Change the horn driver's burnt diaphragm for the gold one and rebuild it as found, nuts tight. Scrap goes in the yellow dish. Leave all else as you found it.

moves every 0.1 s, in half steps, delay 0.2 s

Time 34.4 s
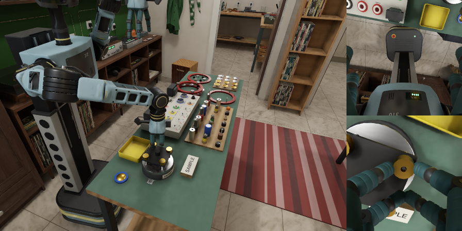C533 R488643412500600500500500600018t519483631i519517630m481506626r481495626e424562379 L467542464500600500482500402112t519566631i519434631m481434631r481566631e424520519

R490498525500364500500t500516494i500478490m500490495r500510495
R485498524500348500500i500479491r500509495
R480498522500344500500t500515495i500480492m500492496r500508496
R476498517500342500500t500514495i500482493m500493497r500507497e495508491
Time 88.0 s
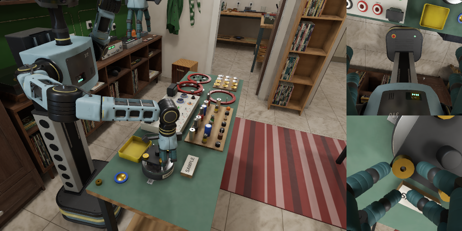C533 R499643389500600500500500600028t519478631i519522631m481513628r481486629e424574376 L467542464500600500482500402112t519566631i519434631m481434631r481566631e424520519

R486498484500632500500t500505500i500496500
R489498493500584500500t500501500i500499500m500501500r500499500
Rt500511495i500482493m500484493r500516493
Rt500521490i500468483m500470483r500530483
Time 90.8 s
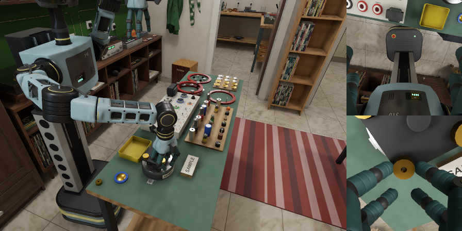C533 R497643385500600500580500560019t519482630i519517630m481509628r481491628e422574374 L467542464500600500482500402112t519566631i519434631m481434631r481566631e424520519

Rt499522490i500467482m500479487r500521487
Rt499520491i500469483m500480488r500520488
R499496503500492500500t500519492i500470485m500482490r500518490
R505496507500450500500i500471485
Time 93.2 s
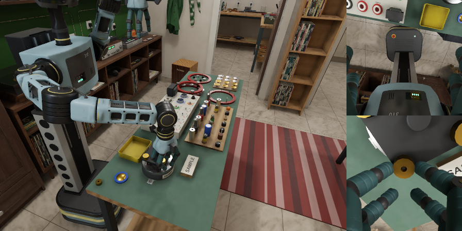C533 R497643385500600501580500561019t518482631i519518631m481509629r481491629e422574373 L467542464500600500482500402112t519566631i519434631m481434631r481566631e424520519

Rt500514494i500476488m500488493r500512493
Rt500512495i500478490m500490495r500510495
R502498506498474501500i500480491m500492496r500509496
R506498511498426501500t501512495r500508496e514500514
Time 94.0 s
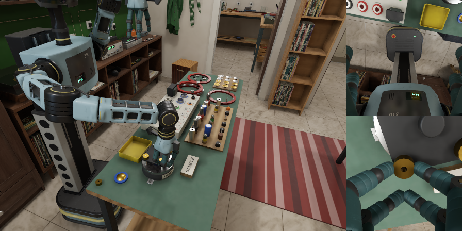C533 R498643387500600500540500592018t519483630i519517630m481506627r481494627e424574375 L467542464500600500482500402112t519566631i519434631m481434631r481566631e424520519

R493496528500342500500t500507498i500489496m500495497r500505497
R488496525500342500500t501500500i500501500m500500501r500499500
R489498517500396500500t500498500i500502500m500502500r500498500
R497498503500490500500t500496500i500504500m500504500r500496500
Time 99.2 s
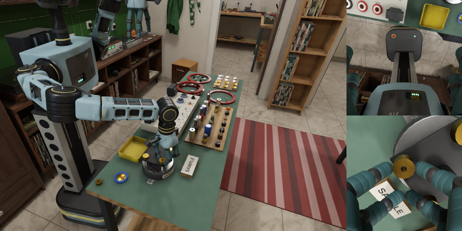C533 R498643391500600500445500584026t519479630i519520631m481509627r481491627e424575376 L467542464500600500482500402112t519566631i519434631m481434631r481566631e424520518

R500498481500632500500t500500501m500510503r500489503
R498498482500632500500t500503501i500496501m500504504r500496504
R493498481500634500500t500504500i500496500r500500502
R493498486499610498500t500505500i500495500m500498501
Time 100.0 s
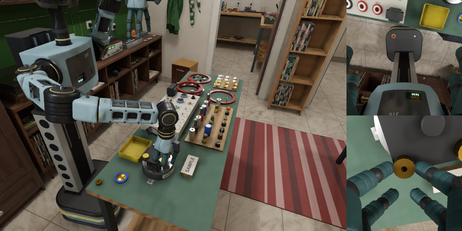C533 R498643386500600500560500580019t519482631i519518631m481510629r481490629e423574374 L467542464500600500482500402112t519566631i519434631m481434631r481566631e424520518

Rt500517493i500475488m500486493r500514493
R499498503500492500500t500514495i500478490m500489495r500511495
R501498508500458500500t500513496i500478491r500510496
R503498514500418500500i500479491m500490495
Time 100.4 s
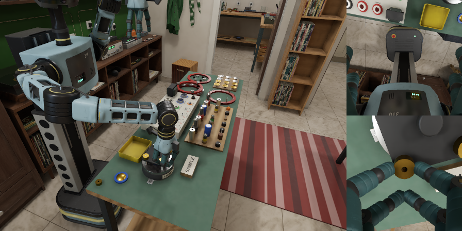C533 R498643386500600500560500580018t519483630i519517631m481506627r481495627e423574374 L467542464500600500482500402112t519566631i519434631m481434631r481566631e425520518

R505498520498386501500t500513496i500480492m500491496r500509496
R502498523498372501500t500512496i500482493m500493497r500507497e513502512
R498498524500368500500t500510497i500484494m500495498r500505498e510498509
R493498524500368500500t500507498i500488496m500497499r500503499
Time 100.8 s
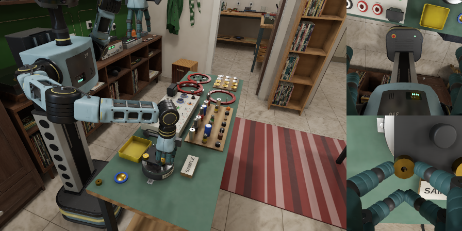C533 R499643388500600500511500599018t519483631i519517631m481506628r481494628e424575376 L467542464500600500482500402112t519566631i519434631m481434631r481566631e424520519

R491498522500368500500t500502499i500496499m500499499r500501499
R490498519500382500500t500499500i500501500m500501500r500499500
R494498508500458500500t500497500i500503500m500503500r500497500
R501498496500546500500t500496500i500505500m500505500r500495500
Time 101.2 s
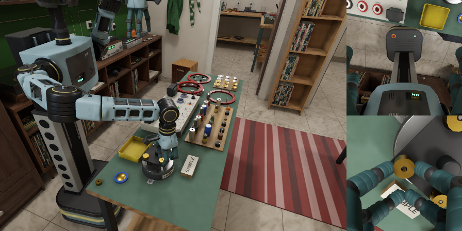C533 R498643391500600500442500581021t519482631i519518631m481507628r481493628e424575375 L467542464500600500482500402112t519566631i519434631m481434631r481566631e424520519

R505498485500618500500t500494500i500506500m500511502r500489502
R505498479500648500500t500505500i500495500m500506503r500493503
R500498477500656500500t500509498i500487496m500493499r500506499
R496498478500648500500t500504500i500495500m500500502r500499502
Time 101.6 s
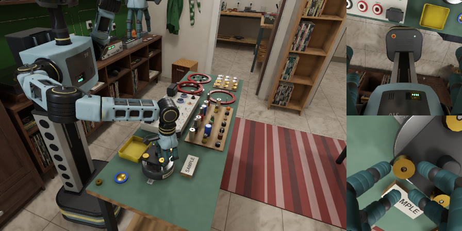C533 R498643389500600500479500598029t519478631i519522631m481515630r481485630e424575376 L467542464500600500482500402112t519566631i519434631m481434631r481566631e424520519

R495498485499608498500t500505498i500492497m500495498r500505498
R495498493499560498500t500512495i500481492m500487493r500514493
Rt500517492i500474487m500479488r500522488
Rt500515494i500477489m500484492r500516492
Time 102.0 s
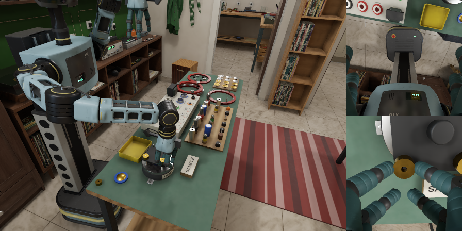C533 R498643386500600500544500590018t519483630i519517631m481508628r481492628e423575375 L467542464500600500482500402112t519566631i519434631m481434631r481566631e424520519

Ri500476490
Rm500487494r500512494
Ri500477490
hold
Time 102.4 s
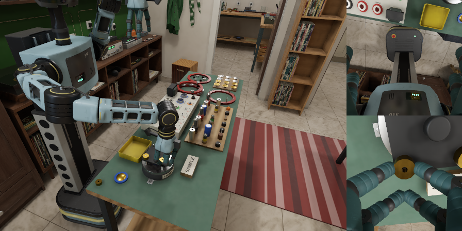C533 R498643386500600500547500589017t519484630i519517631m481505627r481494627e423575375 L467542464500600500482500402112t519566631i519434631m481434631r481566631e424520519

R498498501t499513495i500478490m500489494r500511494
Rt499512496i500479491m500490495r500511495
Rr500510495
Rt500512496
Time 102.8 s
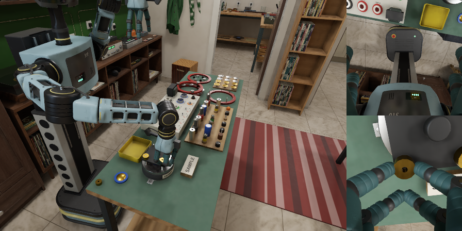C533 R498643386500600500546500589017t518484630i519517631m481505627r481494627e423575375 L467542464500600500482500402112t519566631i519434631m481434631r481566631e424520519

Ri500480491m500491495r500509495
Rt500511496i500481492m500492496r500508496
Rt500510497i500482493
R500500506500474500500m500493497r500507497e507496508
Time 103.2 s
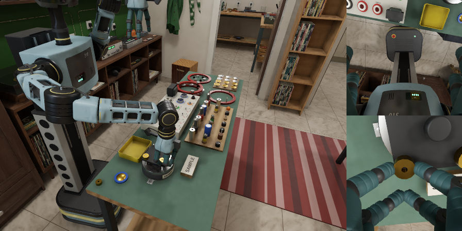C533 R498643386500600500546499589018t518484630i519517631m481505627r481494627e423575375 L467542464500600500482500402112t519566631i519434631m481434631r481566631e424520519

R502500512498426501500i500483493
R503498520498382501500t500510497m500494497r500506497
R500498525498354501500t500509497i500484494m500495498r500505498
R494500525501346502500t499508497i500485494m500496498
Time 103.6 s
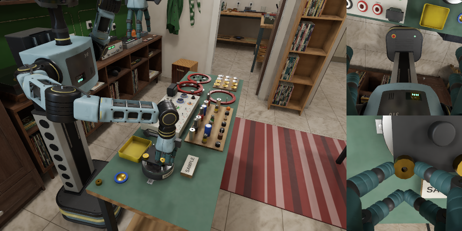C533 R499643387500600500517500598018t519483630i519518631m481506628r481494628e424574376 L467542464500600500482500402112t519566631i519434631m481434631r481566631e424520519

R483500525501342502500i500486495r500504498
R479496518500368500500t500506498m500497499r500503499
R485492512500414500500i500487496
R494492506t500508497i500486494m500496498r500504498
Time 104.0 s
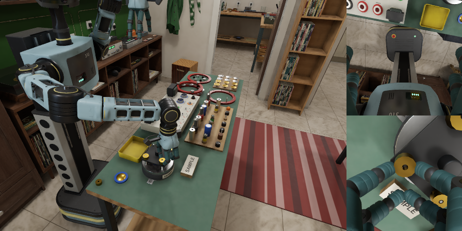C533 R498643391500600500438500578019t519483630i519518631m481506628r481493628e424575375 L467542464500600500482500402112t519566631i519434631m481434631r481566631e424520519

R499492504t499508498i500487496m500497499r500503499
Rt499509497i500486495m500496498r500504498
hold
Rt500508497m500497498
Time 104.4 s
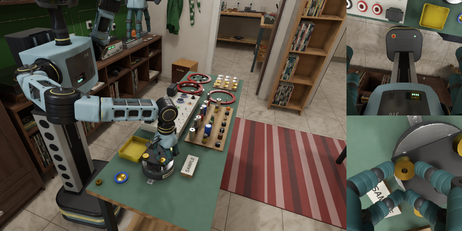C533 R497642391499600500425499566019t519483631i519518631m481506628r481493628e423575375 L467542464500600500482500402112t519566631i519434631m481434631r481566631e425520519

Rt500507498i500487495m500498499r500503499
R499496503t500506498r500502499
R499482503499498498500i499488495m500498499
R497468499499494498500
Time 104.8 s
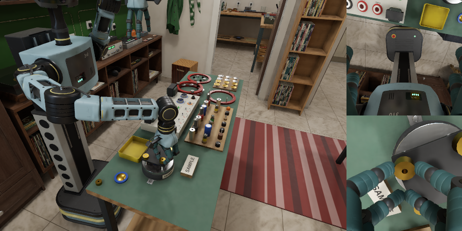C533 R497642392499600500425499566019t519483631i519518631m481507628r481493628e423575375 L467542464500600500482500402112t519566631i519434631m481434631r481566631e424520519

R494452483500482500500
R490448459500470500500i499489496m500499499r500501499
R484466429500456500500t500504499i499492498m500501501r500498501
R480494407500448500500i499493498m500502501
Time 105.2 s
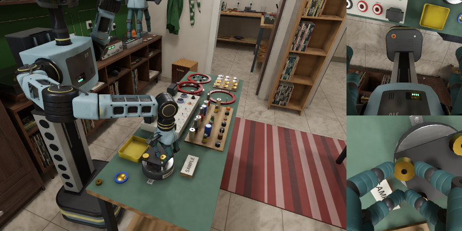C533 R497636389500600500420500560019t519483631i519518631m481507628r481493628e422573374 L467542464500600500482500402112t519566631i519434631m481434631r481566631e424520519

R478534402500442500500t500505498i499491497m500499500r500500501
R480566407498440501500t500507498i499489496m500498499r500502499
R484592431498440501500i499488496m500496498r500504498
R488606453498442501500t500508498i499487496m500496498r500505498
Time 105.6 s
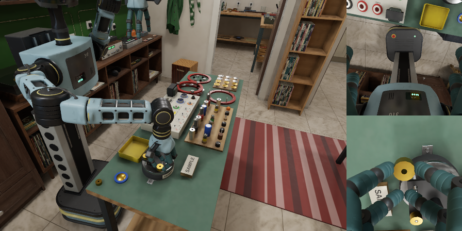C533 R494639374500600501405500532019t519482631i519518631m481507628r481492629e417575369 L467542464500600500482500402112t519566631i519434631m481434631r481566631e425520519

R491606475500454500500t500509497i499486495m500495498r500505498
R494598489499470498500i499486495
R497580497499484498500t500508497i499487495m500496498r500503498e516530516
R498560501t500507498i499488496m500497499r500503499e516522516
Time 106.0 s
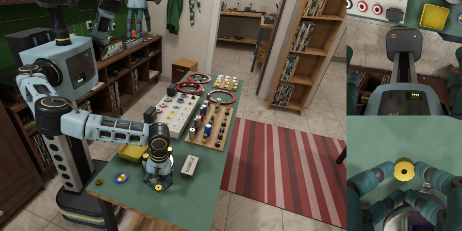C533 R492656367499600500400499505019t519483631i519517631m481506628r481493628e418583370 L467542464500600500482500402112t519566631i519434631m481434631r481566631e424520519

R497538503i499488496m500498499r500502499e508516510
R497522503i499488496e509510507
R497512503t500506498i499490497m500500499r500501500e504508505
Rt500503499i499494498m500503501r500497501
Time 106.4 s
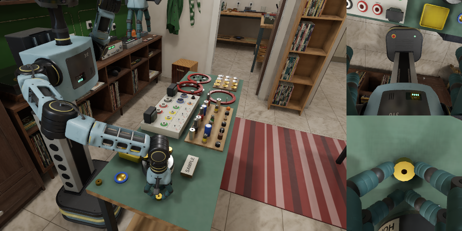C533 R492665367500600500400500502019t519483631i519518631m481506628r481493628e419585371 L467542464500600500482500402112t519566631i519434631m481434631r481566631e424520519

Ri499495498m500504501r500496501
Ri499494498m500502501r500497501
Rt500504499i499493498r500499500
Rt500505499i499492498m500498500r500502500
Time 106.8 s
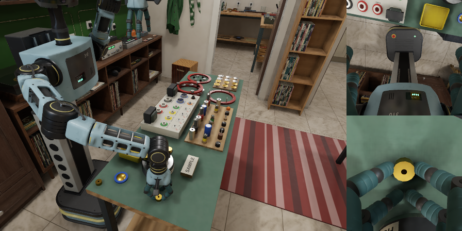C533 R492665367500600500400500502020t519482631i519518631m481510629r481490629e419586371 L467542464500600500482500402112t519566631i519434631m481434631r481566631e424520519

Rt500506498i499490497m500496499r500504499
Rt500508497i499488496m500495498r500505498
Rt500504499i499494498m500499499r500501499
Rt500499500i500501500m500502500r500498500
Rt500497500i500502500m500505501r500495501
Rt500495500i500504500m500506501r500494501
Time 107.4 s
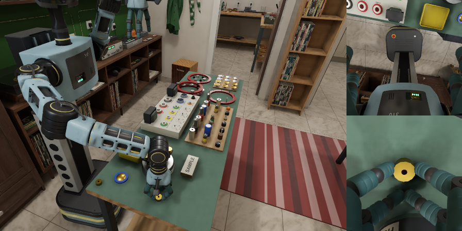C533 R492665367500600500400500502020t519482631i519518631m481508628r481492628e419586371 L467542464500600500482500402112t519566631i519434631m481434631r481566631e425520519

Rt500494500i500506500m500511501r500490501
Ri500506500m500510501r500490501
Rt500496500m500509501r500491501
Ri500501500m500505501r500494501
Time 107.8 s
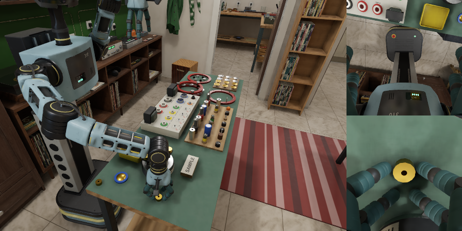C533 R492666367500600500400500502031t519476631i519524631m481517629r481483629e419586371 L467542464500600500482500402112t519566631i519434631m481434631r481566631e425520519

Rt500500501i500498500m500503501r500497501
Rt500502500m500502501r500498501
R499486503t500506498i500491498m500492498r500508498
R498468501t500512496i500483494m500483494r500518494
R497442503500498500500t500509497i500486495m500486495r500515495
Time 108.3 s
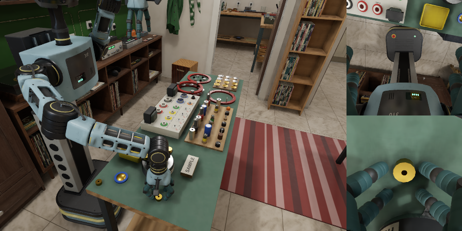C533 R492665367500600500400500502031t519476631i519523631m481522631r481478631e419586371 L467542464500600500482500402112t519566631i519434631m481434631r481566631e424520519

R496418506500496500500t500501500i500497499m500498499r500502499
R492400513500494500500t500493503i500510504m500512504r500488504
R488386521500492500500t500491503i500514505m500515505r500484505
R481384536500492500500i500511503
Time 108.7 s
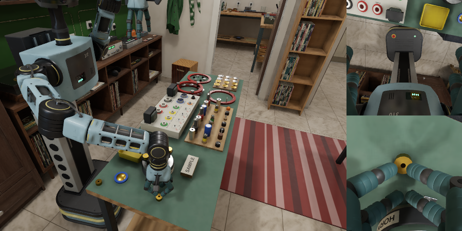C533 R492656368500600500400500501012t519484629i519511627m481510627r481490627e417581369 L467542464500600500482500402112t519566631i519434631m481434631r481566631e424520519

R472388554500492500500
R462404573501492502500
R453426591501490502500m500502500r500499500
R447456601501490502500
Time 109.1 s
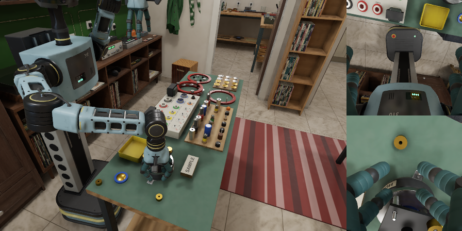C533 R489638374501600500400501496031t519476631i519524631m481523631r481476631e412573365 L467542464500600500482500402112t519566631i519434631m481434631r481566631e425520519

R443486609501490502500
R447514603501492502500
R456538587501492502500
R469552562e505508502
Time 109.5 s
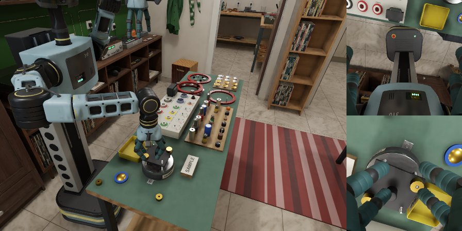C533 R481631389501600499400501491032t519476631i519524631m481525631r481476631e409571363 L467542464500600500482500402112t519566631i519434631m481434631r481566631e425520519

R481554536
R491544516
R496532506
R497522503
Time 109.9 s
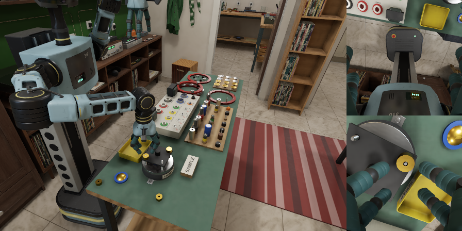C533 R477639399500600499401500488032t519476631i519524631m481525631r481476631e410573364 L467542464500600500482500402112t519566631i519434631m481434631r481566631e425520519

R499516503
hold
R499504503
hold
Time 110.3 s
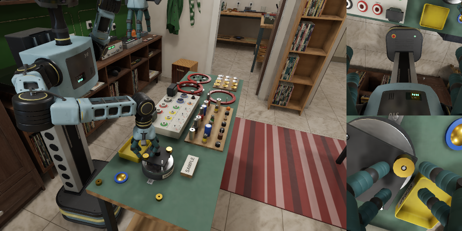C533 R476643399500600500401500488032t519476631i519524631m481525631r481476631e410574364 L467542464500600500482500402112t519566631i519434631m481434631r481566631e425520519

Rt500505500i500495500m500495500r500505500
hold
Rt500505500m500495500r500505500
Rt500505500i500495500m500495500r500505500
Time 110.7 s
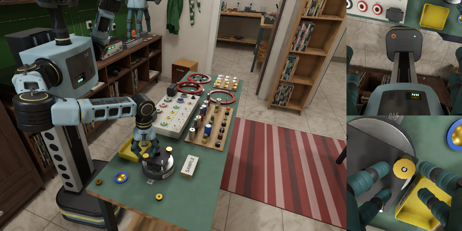C533 R476644399500600500401500488028t519478631i519522631m481523631r481478631e410574364 L467542464500600500482500402112t519566631i519434631m481434631r481566631e425520519

Ri500496500m500495500r500504500
Rt500507497i500489496m500489496r500512496
Rt500516492i500475488m500476488r500524488
Rt500520490i500469483m500473484r500528484
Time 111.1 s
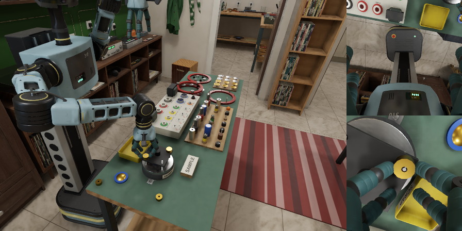C533 R477644399500600500401500488020t519482631i519519631m481517631r481483631e410574364 L467542464500600500482500402112t519566631i519434631m481434631r481566631e425520519

Rt500517492i500473486m500483490r500517490
Rt500518493i500473487m500486493r500514493
Rt500517493m500487494
Rr500513493
Rt500516494i500475489m500488494
Ri500476489m500489494r500511494
Rt500515495i500477490m500490495r500510495
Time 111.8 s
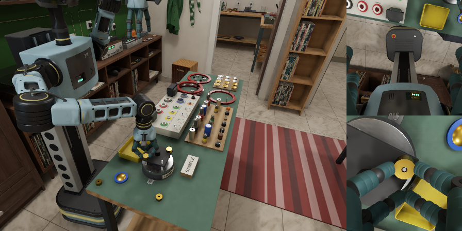C533 R476644399500600500401500488017t519484630i519517630m481506627r481495627e410574364 L467542464500600500482500402112t519566631i519434631m481434631r481566631e424520519

R496496501500492500500t500514495i500478491m500491496r500509496
R494498500500476500500t500513495i500480491m500492496r500508496
R489498500500452500500t500512496i500481492m500494497r500507497
R487498498500426500500t500511496i500482493m500495498r500505498
R483498493500398500500i500483493m500496498
R481498490500374500500t499510497i500484494r500504498
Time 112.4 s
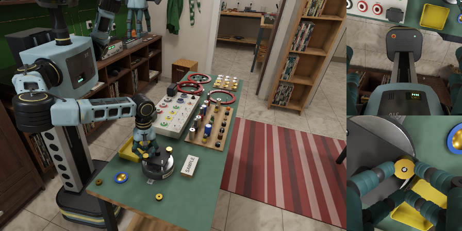C533 R476644399500600500404500473018t519483631i519517631m481506627r481494627e409574363 L467542464500600500482500402112t519566631i519434631m481434631r481566631e424520519

R482498485498356501500i500485494m500497498e484500491
R485498480500346500500m500497499r500503499e484498491
R488498479500344500500t500509497i500486495e484500491
R494498477500342500500m500498499r500502499e487502492
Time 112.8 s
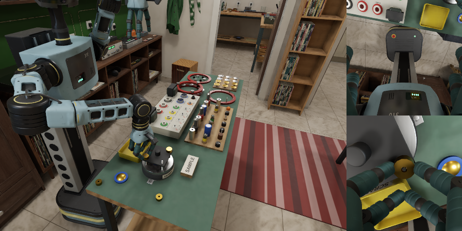C533 R473644397500600500444500417018t518483631i519517631m481507627r481494627e406575362 L467542464500600500482500402112t519566631i519434631m481434631r481566631e425520518

R500498475500342500500i500487495m500498499e492500496
R505498477500342500500r500502499
R510498480500342500500
R515498482499344498500t500508497
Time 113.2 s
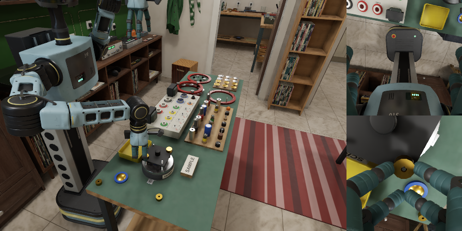C533 R473644393500600501530501404018t519483631i519517631m481507627r481494628e404575360 L467542464500600500482500402112t519566631i519434631m481434631r481566631e425520518

R519498487499342498500t500504499i500494498m500499500r500501500
R521498493497344499500t499500500i500499500m500501500r500501500
Rt500498500i500502500m500502500r500498500
R500498500498490501500t500496500i500504500m500504500r500496500e505496502
